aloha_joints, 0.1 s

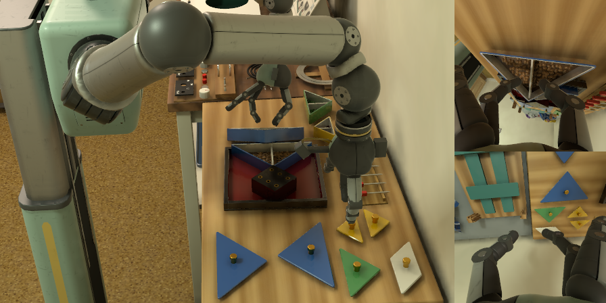R joints -34 134 29 102 -68 32 43, 513 -385 254, 0 0 -100, 0 100 0, 40, tips 0 -30 145, 23 100 131, 0 28 146, -23 100 131. L joints 98 63 -116 112 -59 24 -48, 411 232 72, -22 -46 -86, 97 -16 -16, 29, tips 0 24 145, 23 -103 129, 0 -23 147, -23 -102 129. Torso joints 768. Camera 306 -1386 1036, 0 84 -55, 100 -3 -4
[1.702, 1.101, -2.024, 1.950, -1.024, 0.425, -0.831, 0.23, 0.000, 0.024, 0.145, 0.023, -0.103, 0.129, 0.000, -0.023, 0.147, -0.023, -0.102, 0.129, -0.594, 2.347, 0.510, 1.788, -1.184, 0.551, 0.752, 0.32, 0.000, -0.030, 0.145, 0.023, 0.100, 0.131, 0.000, 0.028, 0.146, -0.023, 0.100, 0.131, 0.768]

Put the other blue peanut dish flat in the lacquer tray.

[1.697, 1.107, -2.023, 1.959, -1.018, 0.415, -0.826, 0.16, 0.000, 0.020, 0.145, 0.023, -0.102, 0.129, 0.000, -0.017, 0.147, -0.023, -0.103, 0.129, -0.594, 2.347, 0.510, 1.789, -1.184, 0.551, 0.752, 0.32, 0.000, -0.030, 0.145, 0.023, 0.104, 0.127, 0.000, 0.028, 0.147, -0.023, 0.104, 0.127, 0.768]
